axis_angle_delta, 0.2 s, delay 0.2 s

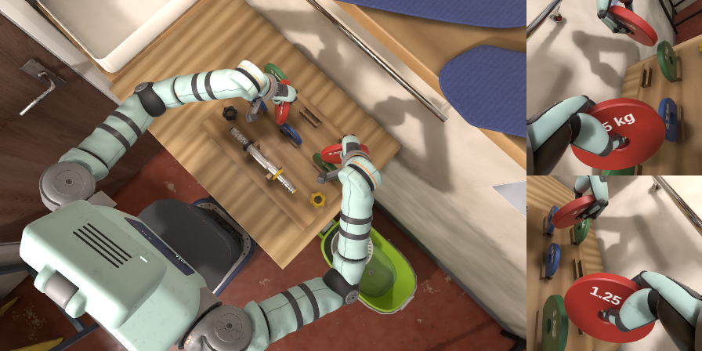R 592 -186 209, 4 -8 -100, 83 56 -1, 0, tips 13 35 102, 18 42 105, 6 40 103. L 600 37 186, 6 8 -99, -73 68 1, 0, tips 12 -35 102, 18 -41 105, 4 -39 102. Base. Camera 313 -148 1067, 10 10 -99, 65 -76 -1

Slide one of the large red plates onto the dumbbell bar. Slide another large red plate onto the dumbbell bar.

right position: -5.4 0.1 0.3; rotation: -0.47 -0.32 0.82 17.1; gripper: 0.0; thumb: 0.5 2.7 -1.6; index: -0.3 -2.4 -1.4; middle: -0.2 -0.6 -0.4
left position: -4.1 3.4 0.4; rotation: 0.42 -0.35 -0.83 16.8; gripper: 0.0; thumb: 0.6 -2.7 -1.5; index: -0.3 2.4 -1.5; middle: 0.0 0.6 -0.4
base: 0.0 0.0 0.0
